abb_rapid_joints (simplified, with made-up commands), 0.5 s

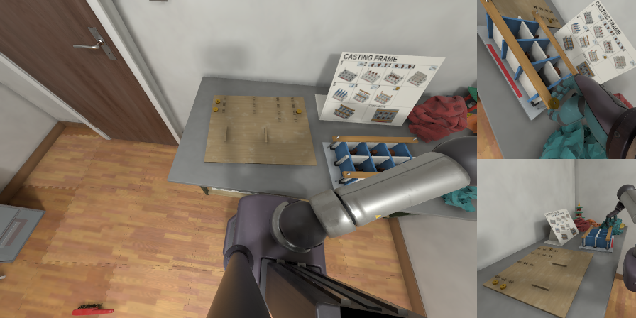R joints 62 62 -34 43 62 99 -120, 315 -545 118, -1 -1 -100, 82 57 -1, 26, tips 15 26 124, 24 67 126, 7 67 125, -10 40 66, -22 39 60. Torso joints 606. Base. Camera 3 159 672, 44 6 -90, 14 -99 0
MoveAbsJ [62.3,62.2,-34.3,43.4,61.7,99.2,-120.4], v10, fine, tool0;
g_MoveTo 25.9;
Set_thumb [15.3,26.0,124.0];
Set_index [23.7,66.6,125.5];
Set_middle [6.5,67.1,125.3];
Set_ring [-10.2,40.4,66.2];
Set_little [-21.7,39.0,59.6];
Set_torso [606.5];
Set_base [0.0,0.0,0.0];

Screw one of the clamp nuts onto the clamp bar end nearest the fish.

MoveAbsJ [64.4,66.8,-33.0,33.6,59.5,107.0,-125.7], v80, fine, tool0;
g_MoveTo 7.1;
Set_thumb [15.4,32.7,123.3];
Set_index [22.8,60.5,124.8];
Set_middle [6.5,62.1,124.7];
Set_ring [-10.2,40.4,64.1];
Set_little [-20.7,39.0,58.6];
Set_base [0.1,-0.1,0.0];
